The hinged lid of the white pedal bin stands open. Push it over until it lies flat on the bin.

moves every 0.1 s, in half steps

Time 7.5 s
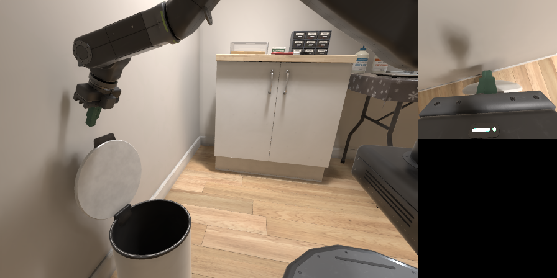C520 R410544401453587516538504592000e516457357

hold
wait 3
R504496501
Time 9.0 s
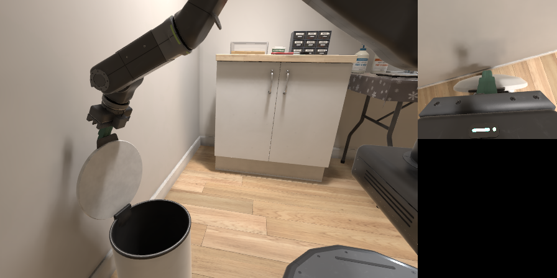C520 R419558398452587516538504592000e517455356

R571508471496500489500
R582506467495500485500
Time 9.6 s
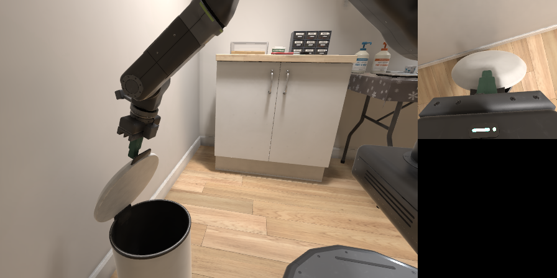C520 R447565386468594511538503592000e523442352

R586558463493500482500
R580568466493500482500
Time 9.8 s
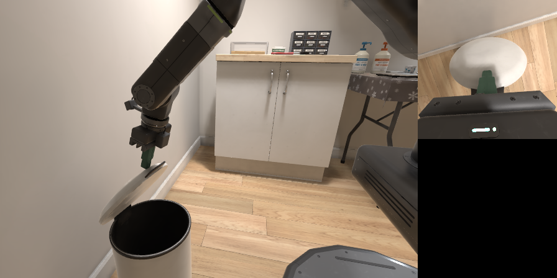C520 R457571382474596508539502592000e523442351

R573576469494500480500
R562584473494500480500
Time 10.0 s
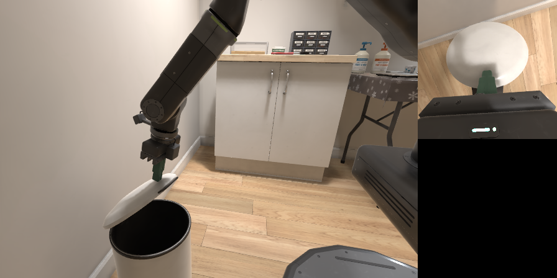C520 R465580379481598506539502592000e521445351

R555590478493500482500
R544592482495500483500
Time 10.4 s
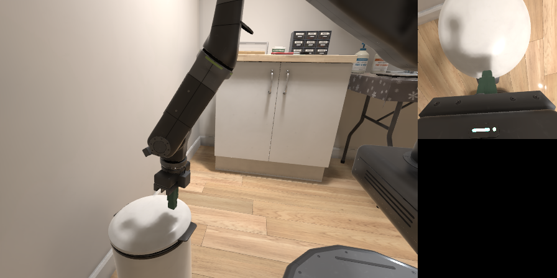C520 R475600375494600502539500592000e514459351

R513552496498500491500
R507536497497500493500
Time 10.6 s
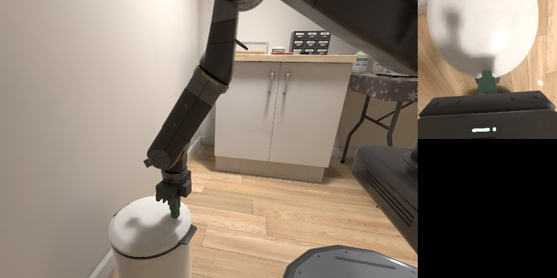C520 R476606374498600501539500592000e512464351

R504526499
R502514500
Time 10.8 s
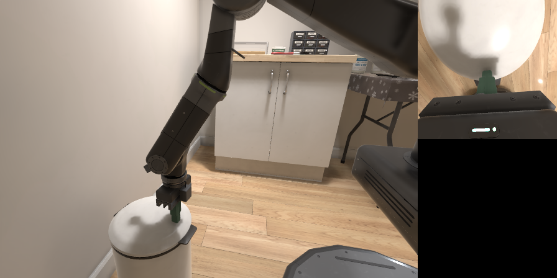C520 R477609374500600500539500592000e512468351

hold
hold
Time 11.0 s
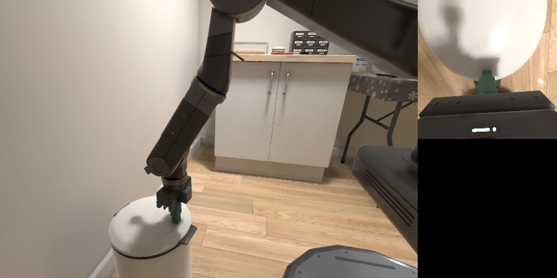C520 R477610374500600500539500592000e511468351

R500482500500500500540
R502466500500500500540
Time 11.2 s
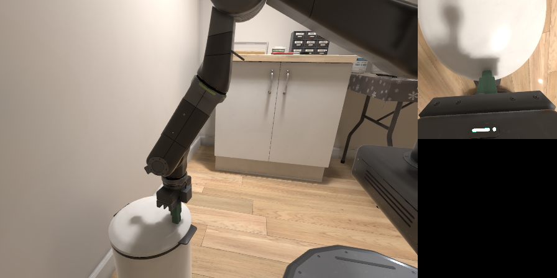C520 R477609374500600500539500592000e512467351

R507446497500500500540
R513432496500500500540
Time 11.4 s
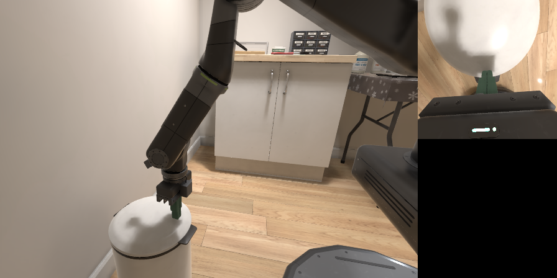C520 R477603374500600500539500592010e513462351

R518422493500500500540
R527420489498500500540
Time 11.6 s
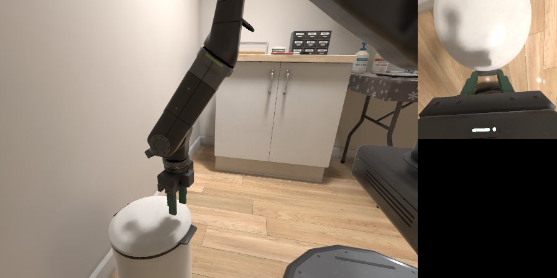C520 R479595373500600500539500592050e516454350

R533424486498500500540
R533434488500500498539
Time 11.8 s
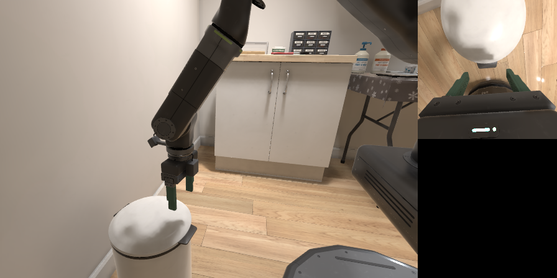C520 R483586371499600500539501592090e520446349

R529452489
R522468492
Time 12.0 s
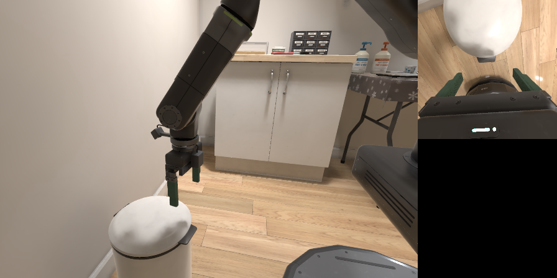C520 R486581370500600500539500592110e523440348

R513484496
R504494499
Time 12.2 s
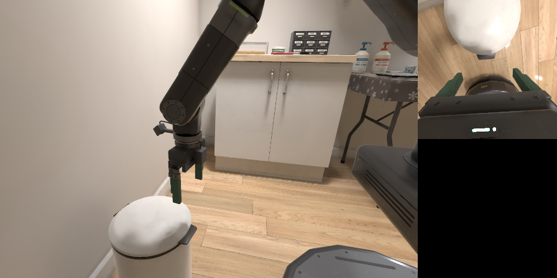C520 R487579370500600500539500592110e524438347

hold
hold
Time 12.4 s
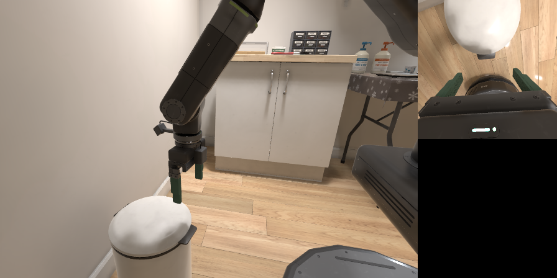C520 R487579370500600500539500592110e524438347

hold
hold
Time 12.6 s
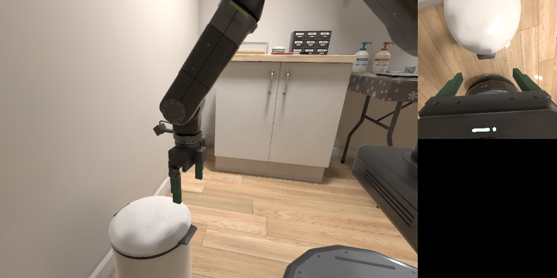C520 R487579370500600500539500592110e524438347

hold
hold
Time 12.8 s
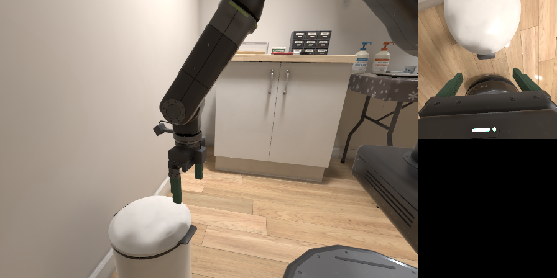C520 R487579370500600500539500592110e524438347

hold
hold
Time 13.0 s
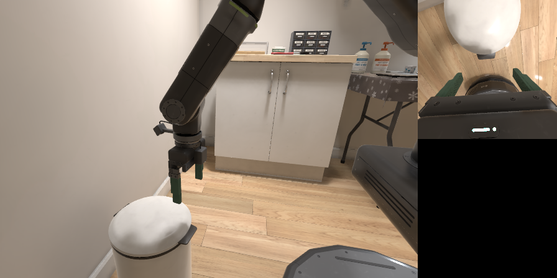C520 R487579370500600500539500592110e524438347

done
